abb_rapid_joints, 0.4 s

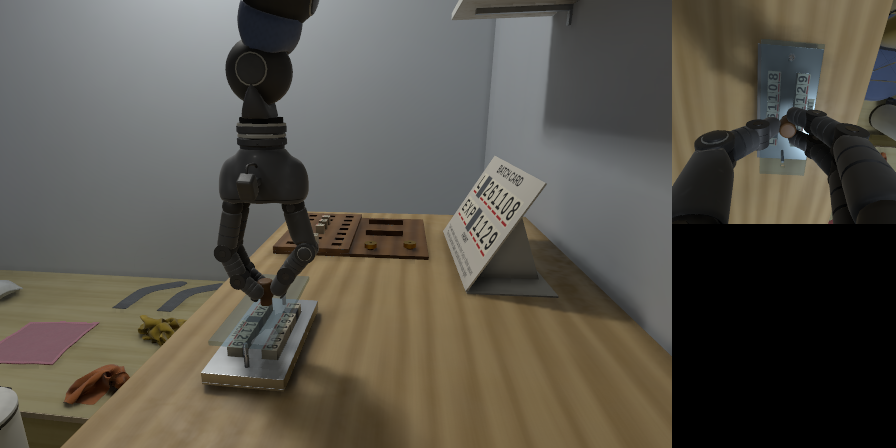R joints 87 119 -118 129 -65 -17 3, 200 -658 895, -1 2 -100, -5 100 2, 7, tips 0 -15 176, 15 12 177, -15 16 177. Torso joints 839. Base. Camera -299 -848 1122, 94 18 -27, 19 -98 -1
MoveAbsJ [87.2,118.9,-118.1,129.1,-65.0,-16.9,3.0], vmax, fine, tool0;
g_MoveTo 6.8;
Set_thumb [0.0,-15.1,176.0];
Set_index [15.2,12.2,177.4];
Set_middle [-15.2,16.3,177.4];
Set_torso [838.9];
Set_base [0.0,0.0,0.0];

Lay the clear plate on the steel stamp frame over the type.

MoveAbsJ [87.1,118.4,-119.2,128.6,-63.9,-17.3,2.8], vmax, fine, tool0;
g_MoveTo 0.0;
Set_thumb [0.0,-1.9,169.9];
Set_index [15.2,3.9,173.3];
Set_middle [-15.2,2.8,171.8];
